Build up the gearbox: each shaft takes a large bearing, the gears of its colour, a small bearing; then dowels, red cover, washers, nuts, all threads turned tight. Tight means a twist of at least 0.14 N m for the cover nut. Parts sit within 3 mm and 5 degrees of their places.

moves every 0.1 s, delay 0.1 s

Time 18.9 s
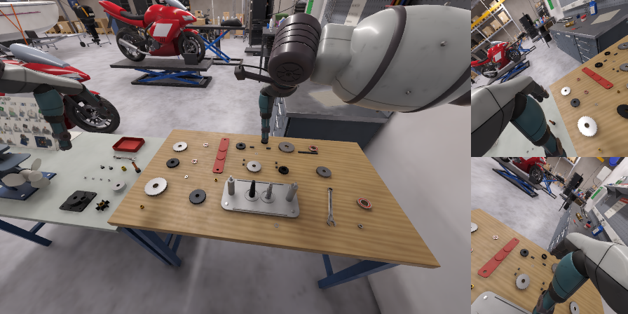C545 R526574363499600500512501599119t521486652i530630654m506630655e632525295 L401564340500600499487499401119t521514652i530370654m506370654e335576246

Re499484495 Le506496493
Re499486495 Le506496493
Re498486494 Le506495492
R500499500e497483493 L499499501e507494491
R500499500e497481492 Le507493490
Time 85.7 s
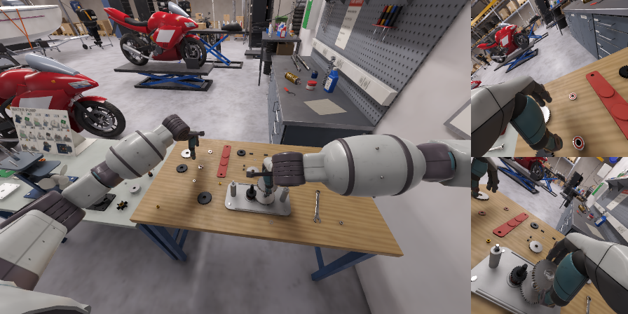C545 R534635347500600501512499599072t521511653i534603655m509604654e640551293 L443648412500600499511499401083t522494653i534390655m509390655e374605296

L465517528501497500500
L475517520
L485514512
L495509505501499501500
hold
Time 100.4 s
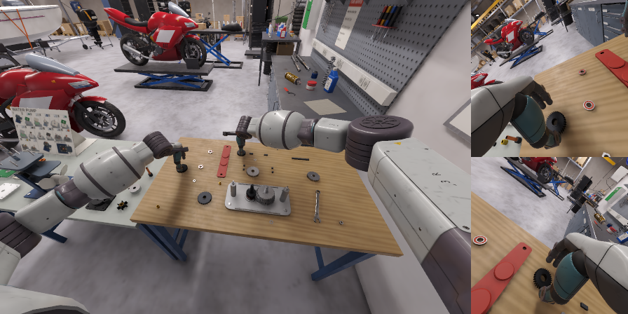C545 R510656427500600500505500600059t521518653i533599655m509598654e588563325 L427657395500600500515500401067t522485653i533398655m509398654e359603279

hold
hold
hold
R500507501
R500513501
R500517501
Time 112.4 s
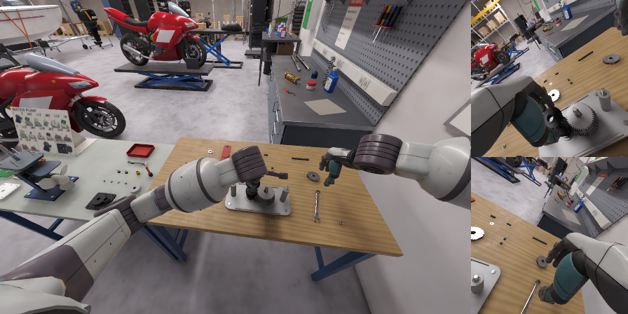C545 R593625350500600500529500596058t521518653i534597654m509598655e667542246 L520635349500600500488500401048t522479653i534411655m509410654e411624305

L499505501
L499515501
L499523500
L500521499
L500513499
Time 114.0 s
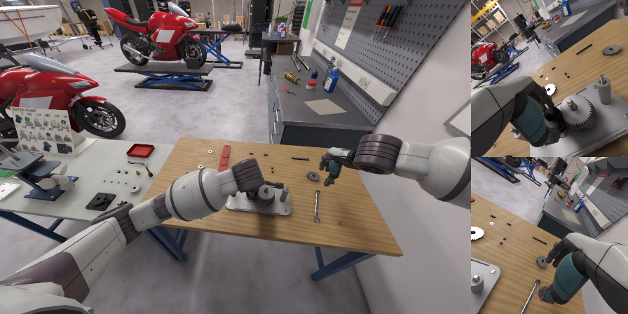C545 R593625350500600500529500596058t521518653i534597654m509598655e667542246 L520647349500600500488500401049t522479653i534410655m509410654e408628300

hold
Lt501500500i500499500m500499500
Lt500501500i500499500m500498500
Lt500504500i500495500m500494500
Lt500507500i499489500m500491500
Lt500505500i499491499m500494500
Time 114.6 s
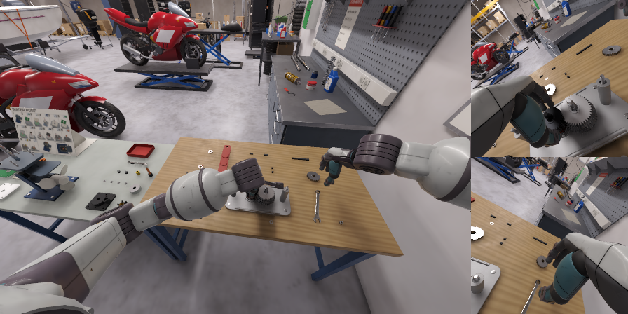C545 R593625350500600500529500596058t521518653i534597654m509598655e667542246 L520647349500600500488500401058t522483653i534406655m509404655e408628300

Lt499501500i499496499
Lt499498500
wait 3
R491504505t500497500i500504500m500503500 L498489500t500503500i500497500m500496500e499494506
R481508511500499500500t500493500i500507500m500507500 L493477499t500504500i500496500m500495500
R469513519500498500500t500491500i500509500m500509500 L477471500500498500500t500504500
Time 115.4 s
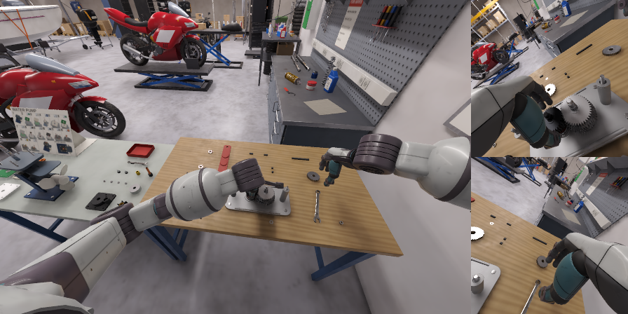C545 R592625350500600500529500596060t521518653i534598654m509598655e667542248 L520646349500600500488500401066t521485653i533399654m509399655e408628301

R461516524500497500500 L460475500500497500500
R454518526500496500500e476505552 L447485500500496500500e456486487
R453518526501496499500e473505553 L442496499500495500500e448486479
R453518526501496499500e471507551 L440508499499495500500e446487472
R454519526500496500500e469511547 L442516498499495500500e447487466
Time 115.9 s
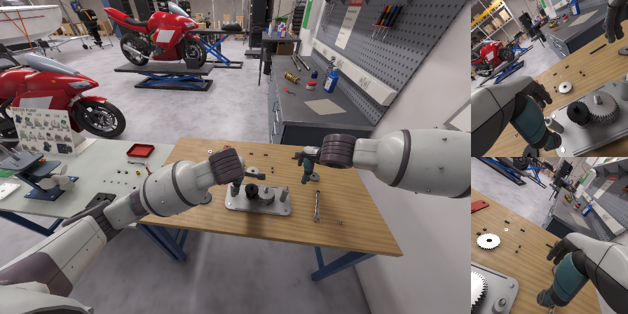C545 R573633361500600500524500597077t521509653i534607654m509607655e657544270 L501636349500600501493501400073t521489653i533395654m509395654e392622297

R455518527500496501500e468511544 L445523499500495500500e449486463
R455518527501496500500e466511542 L448528500500494500500e453485462
R454520526501496500500e465513540 L452532499500495501500e459485464
R454519526501496500500e463514538 L457530499500495500500e466485468
R455518527501497500500e462513535 L470526499500497500500
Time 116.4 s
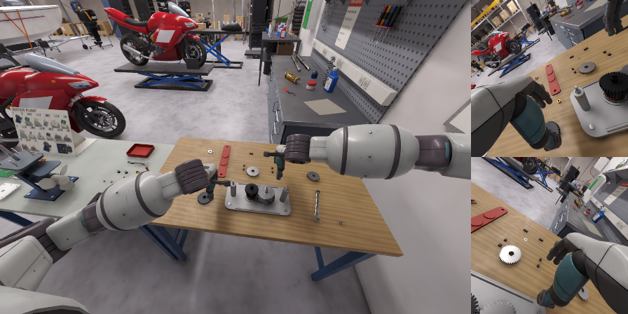C545 R550642374500600499517501599077t521509653i534607654m509607655e640550293 L474648348500600500502500400073t521489653i533395654m509395654e368615279

R456520525501497500500e461514533 L482522499500498500500
R459519524501496500500e463514529 L494511500
R464520521e467515524 L498505500
R475519515500498501500e476514516
R485515509
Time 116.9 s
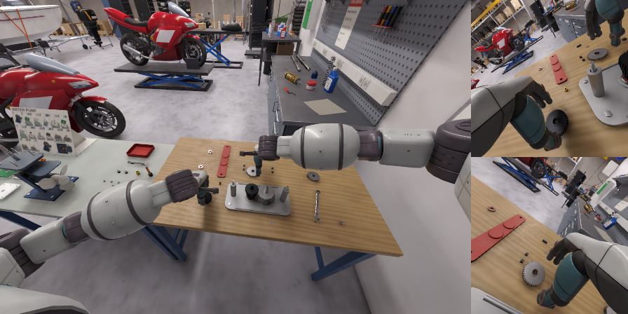C545 R529652386501600499511501599077t521509653i534607654m509607655e622556309 L465657348500600500505500400073t521489653i533395654m509395654e361612272

R495510503501499500500
hold
hold
hold
hold
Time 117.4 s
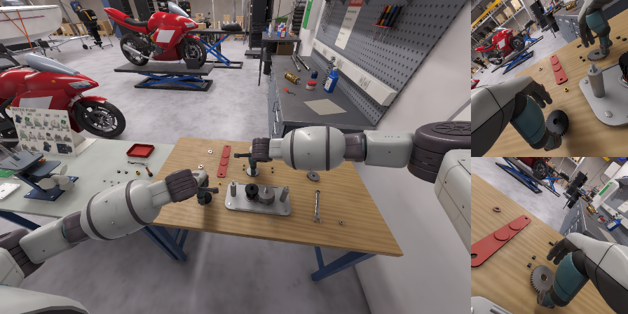C545 R524656389500600500510500600077t521509653i534607654m509607655e617559311 L465656348500600500505500400073t521489653i533395654m509395654e361612272

R500506502
R501512502
R501516501
R501514501
R500513500
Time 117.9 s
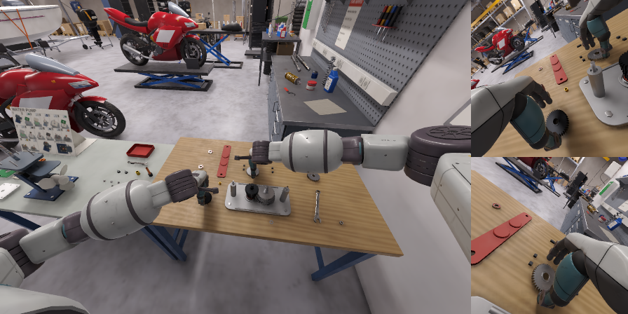C545 R525661389500600500510500600077t521509653i534607654m509607655e617562311 L465657348500600500505500400073t521489653i533395654m509395654e361612272

R500511500e497504500
R499507500
hold
hold
hold
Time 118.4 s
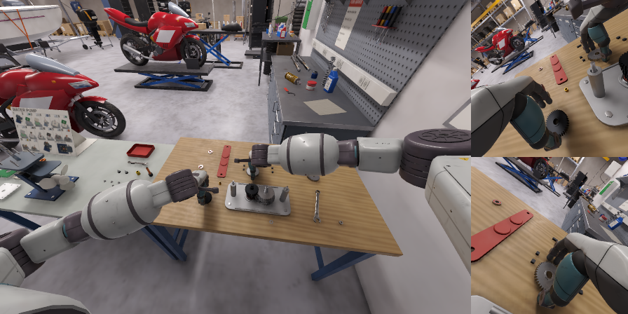C545 R525664390500600500510500600077t521509653i534607654m509607655e616564312 L465657348500600500505500400073t521489653i533395654m509395654e361612273

hold
Rt500505500i500496500m500496500
Rt500506500i500494500m500495500
Ri500494500
Rt500505500i500494500m500495500
Ri500495500m500495500
Rt500504500i500495500m500495500
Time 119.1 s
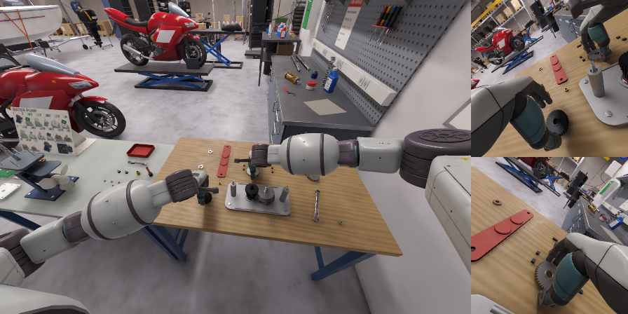C545 R524664390500600500510500600068t521513653i534600654m509602655e616564312 L465657348500600500505500400073t521489653i533395654m509395654e361612272

Rt500504500i500500501m500495500
Rt500505500i500501500m500495500
Rt500505500m500499500
Rt501507499i499496499m500497499
Rt501515498i499491499m500493498
Rt501522497i499488499m500489497
Ri499490499
Rt501522497i499489499m500488498
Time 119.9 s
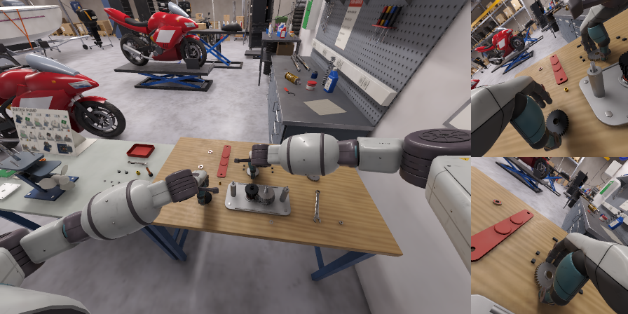C545 R524664390500600500510500600059t521517653i534595654m509596654e616564312 L465657348500600500505500400073t521489653i533395654m509395654e361612272

hold
R501501500500500500500
hold
R500500500
R500492500
R500480499
R501462498e509478499
R502450493e512470497
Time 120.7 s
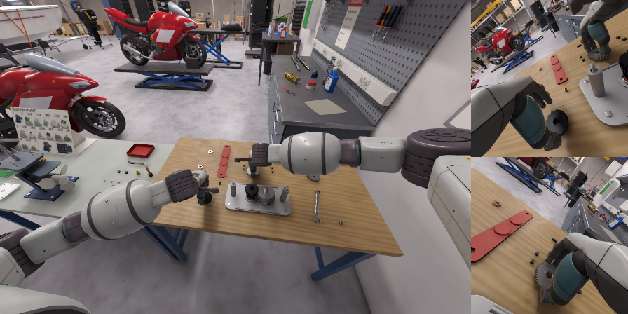C545 R525662389500600500510500600058t521517653i534595655m509596655e617563311 L465657348500600500505500400073t521489653i533395654m509395654e361612272

R505450480500501500500e518470492
R507456466e523475486
R510467454e527482481
R512474448e527486479
R513478445499501500500e527488478 L501500500
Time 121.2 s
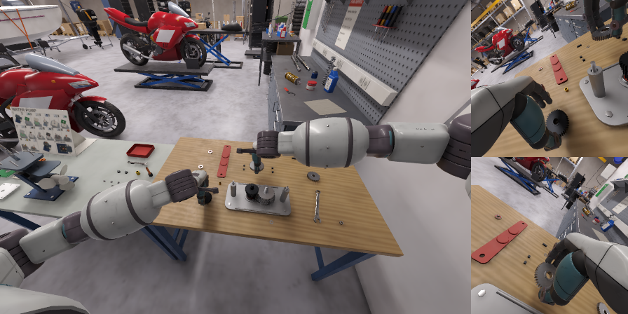C545 R527640378500600501511499599058t521517653i534595655m509596655e627550306 L465657348500600500505500400073t521489653i533395654m509395654e361612272

R513481445e525490478
R511485449e522493480
R510492454e518496482
R507505468e511503489
R504511483e504506495
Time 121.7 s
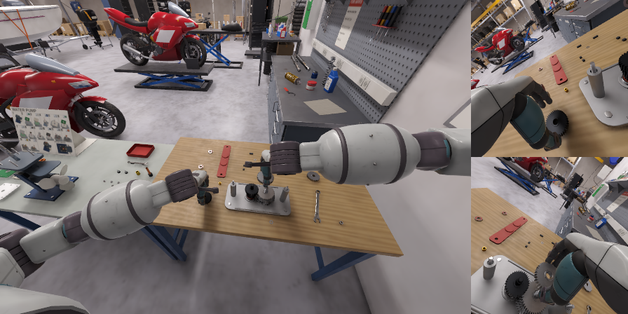C545 R533632352500600501512499599058t521517653i534595655m509596655e639547295 L465657348500600500505500400073t521489653i533395654m509395654e361612272

Re500506499
R500504499
hold
R500500499
hold
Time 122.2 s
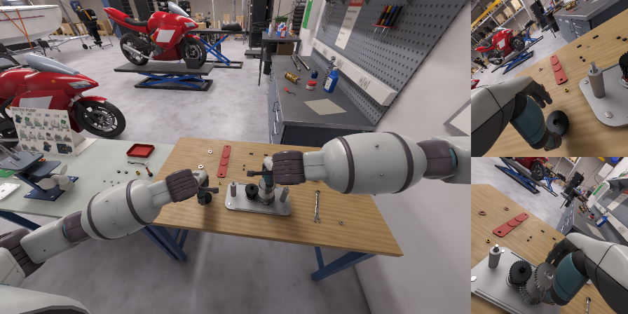C545 R534635348500600500512500599058t521517653i534595655m509596655e640549293 L465657348500600500505500400073t521489653i533395654m509395654e361612272

hold
R500501500 L500507500
R500505499500501500500 L499513499
R500514499e498507502 L499516499
R500522499e497511502 L500514499
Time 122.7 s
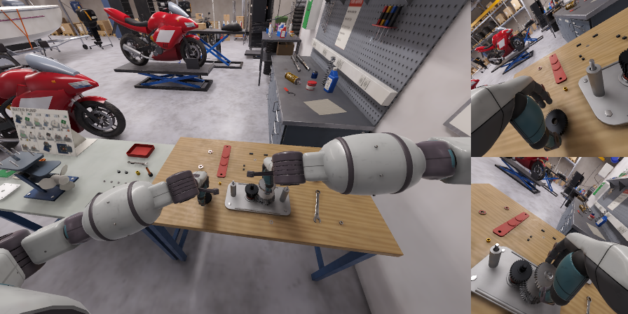C545 R534636348500600500512500599058t521517653i534595655m509596655e640549294 L465659348500600500505500400073t521489653i533395654m509395654e361613271

R500520500e497510502 L501513500
R500513500e499507501 L500511500
R500508500e499504501 L500507500
R500507499
R500507499
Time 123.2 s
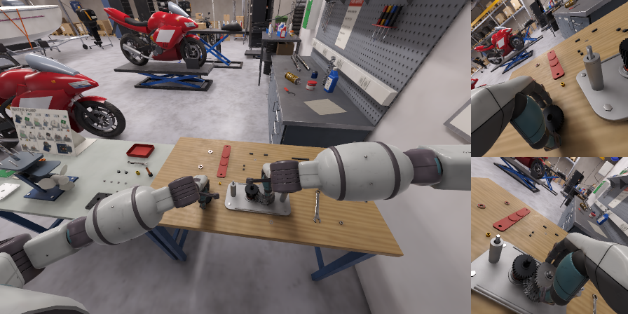C545 R534644348500600500513500599058t521517653i534595655m509596655e639553294 L465665348500600500505500400074t521489653i533395654m509395654e362614270

R500507499
R500505499
hold
Lt501500500
Lm499499500
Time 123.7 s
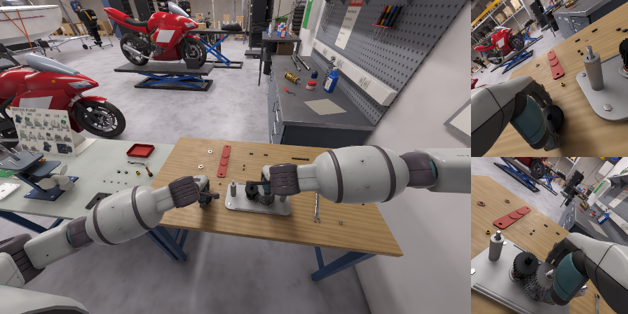C545 R534647348500600500513500599058t521517653i534595655m509596655e638555294 L465665348500600500505500400074t521489653i533395654m509395654e362614270

hold
Rt501511499i500495499m500494498 Lt500496500i500504500m500503500
Rt499500500i500499500m500499500 Lt500495500i500505500m500505500
Rt500499500i500501500m500501500 Li500505500
Lt500495500i500505500m500505500
Rt500499500i499500500 Li500505500m500505500
R500500500i500501500m500501500 Lt500495500i500505500m500505500
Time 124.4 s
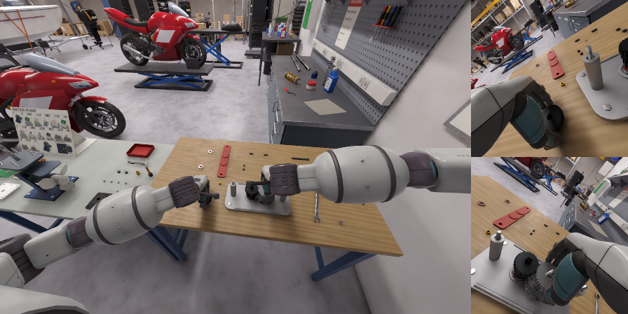C545 R534647347500600500512500599062t521515653i534597655m509599655e638555294 L465665348500600500505500400065t521486653i533402654m509400654e362614270

Rt500495500i500505500m500504500 Li500499500m500505500
Rt500493500i500510500m500509499 Lt500495500m500505500
Rt500495500i500508500m500507499 Li500498500m501500500
Rt500499500i500503500m500503500 Lt500499500
Lt501492499i500504500m500503499
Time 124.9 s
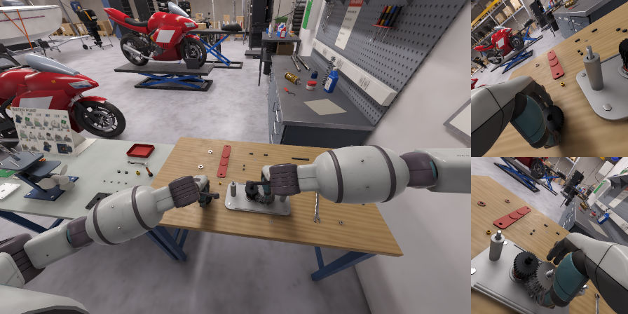C545 R534647347500600500512500599077t521509653i534607655m509607654e638555295 L465665348500600500505500400060t521484653i533402654m509404654e362614270

Lt501485498i500508499m499508498
Lt502479497i499510499m499511498
hold
Lt501479497i499509499m500511498
hold
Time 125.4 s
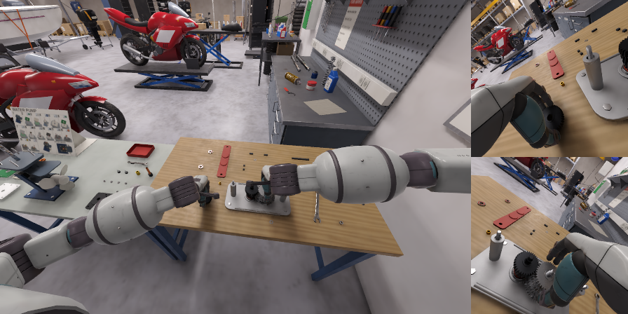C545 R534647347500600500513500599076t521510653i534606655m509606655e638555295 L465665348500600500505500400056t521482653i533406654m509406654e362614270

hold
R500489500t500503500i500497500m500497500 L501492500
R501476501t501506500i500498500e504485498 L504482500
R506461503t500502500i499500500m500499500e508475494 L512467501501501500500
R513457506i500499500m500499500e512472488 L520459500500503500500
R528465513500502500500t500499500e519477479 L528455500500504500500
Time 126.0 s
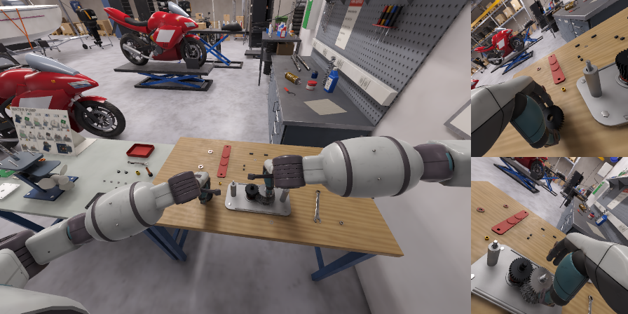C545 R536636348500600500512500599070t521514653i533604655m509604655e640550293 L468656348500600500504500400056t521482653i533405654m509406655e363614272

R542480520500503500500e523484472 L533454500500504500500
R551496523499504500500e525493469 L536457500499504500500
R553502525499504500500e522498470 L537456501500504500500
R552509524500505500500e519501473 L539458501500504501500
R550515523501505500500e516504477 L542462501500504501500
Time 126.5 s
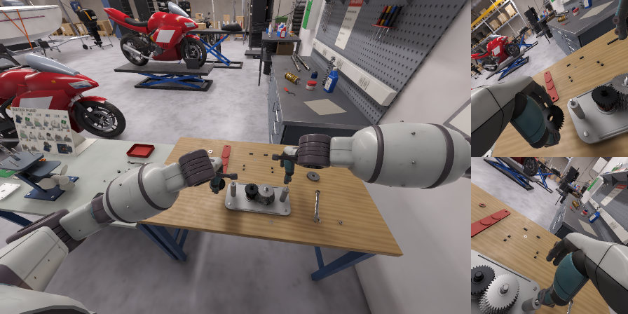C545 R557630359500600499518501598070t521513653i534603655m509603655e650543281 L484635348501600500497501400055t521482653i533405654m509406655e375616288

R549520522501504500500e513507480 L547472501499504500500
R548523522500504500500e510508484 L551483501499504500500
R548523523500504500500e508508486 L555493501500504500500
R547526522500504500500e506510489 L554503501500504500500
R547526521501505500500e505509491 L543515501500503500500
